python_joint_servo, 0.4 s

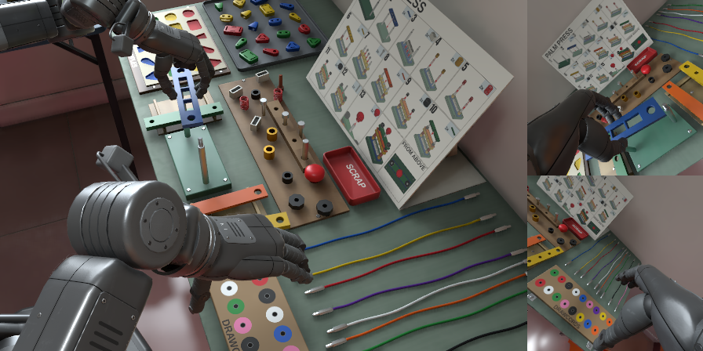R joints 125 73 -92 128 -96 75 -137, 439 -256 247, 0 0 -100, 97 25 0, 96, tips 15 -12 123, 21 106 124, 4 106 125, -13 107 122, -28 104 102. L joints 64 48 -39 134 51 -106 57, 448 198 167, 0 0 -100, -100 3 0, 30, tips 15 -23 124, 24 -68 126, 6 -69 125, -10 -42 56, -22 -42 51. Torso joints 175. Camera 377 -574 784, 18 64 -74, 96 -28 -1
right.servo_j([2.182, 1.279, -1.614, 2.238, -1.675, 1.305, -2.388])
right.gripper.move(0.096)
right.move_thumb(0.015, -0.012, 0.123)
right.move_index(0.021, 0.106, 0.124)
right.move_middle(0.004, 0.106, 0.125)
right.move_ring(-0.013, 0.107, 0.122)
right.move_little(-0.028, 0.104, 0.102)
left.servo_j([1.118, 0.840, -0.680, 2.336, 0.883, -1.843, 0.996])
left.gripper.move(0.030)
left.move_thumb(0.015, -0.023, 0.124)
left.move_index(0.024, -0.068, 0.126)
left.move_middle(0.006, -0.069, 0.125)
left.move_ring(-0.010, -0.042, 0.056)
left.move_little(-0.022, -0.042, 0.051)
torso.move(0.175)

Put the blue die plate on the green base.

right.servo_j([2.183, 1.280, -1.613, 2.240, -1.673, 1.306, -2.388])
left.servo_j([1.213, 0.794, -0.857, 2.344, 0.827, -1.879, 1.194])
left.gripper.move(0.015)
left.move_thumb(0.017, -0.051, 0.116)
left.move_index(0.022, -0.053, 0.121)
left.move_middle(0.005, -0.056, 0.121)
left.move_little(-0.021, -0.041, 0.051)
